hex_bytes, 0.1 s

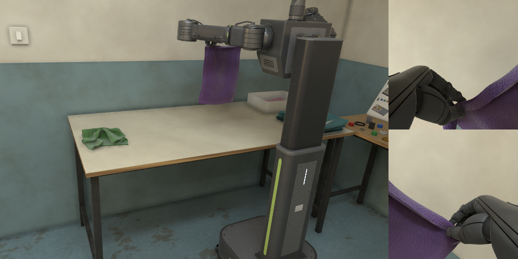R 285 209 2007, -31 74 59, -34 -67 66, 2, tips 13 47 102, 17 61 106, 3 61 105, -11 55 102, -23 57 92. L 109 199 1932, -30 75 59, 34 67 -67, 0, tips 13 -30 105, 23 -41 105, 3 -43 106, -11 -38 102, -23 -40 91. Base. Camera 658, 2 36 93, 100 -6 0

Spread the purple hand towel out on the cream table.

800800800800800800FFF800800800800800800800800800800800800800800800800800800800800800FFF800800800800800800800800800800800800800800800800800800
